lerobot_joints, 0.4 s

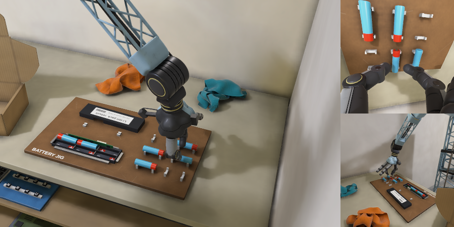R joints -2 101 -45 94 -53 -44 69, 555 -380 75, 18 -14 -97, 98 -9 20, 26, tips 0 -26 175, 30 125 157, 0 24 178, -30 125 157. Torso joints 931. Camera -275 -498 839, 78 14 -61, 21 -98 4
{"j1.pos": -2.0, "j2.pos": 100.9, "j3.pos": -45.1, "j4.pos": 94.3, "j5.pos": -53.1, "j6.pos": -43.7, "j7.pos": 69.0, "grip.pos": 17, "thumb_x.pos": 0.0, "thumb_y.pos": -26.1, "thumb_z.pos": 175.5, "index_x.pos": 30.3, "index_y.pos": 124.6, "index_z.pos": 157.1, "middle_x.pos": 0.0, "middle_y.pos": 23.7, "middle_z.pos": 178.1, "ring_x.pos": -30.3, "ring_y.pos": 124.7, "ring_z.pos": 156.9, "t1.pos": 931.2}

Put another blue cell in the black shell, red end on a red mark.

{"j1.pos": -2.1, "j2.pos": 101.1, "j3.pos": -45.0, "j4.pos": 94.1, "j5.pos": -52.5, "j6.pos": -43.5, "j7.pos": 68.8, "grip.pos": 17, "thumb_x.pos": 0.0, "thumb_y.pos": -26.6, "thumb_z.pos": 175.4, "index_x.pos": 30.3, "index_y.pos": 124.7, "index_z.pos": 157.4, "middle_x.pos": 0.0, "middle_y.pos": 23.8, "middle_z.pos": 178.0, "ring_x.pos": -30.3, "ring_y.pos": 124.4, "ring_z.pos": 157.4, "t1.pos": 931.2}
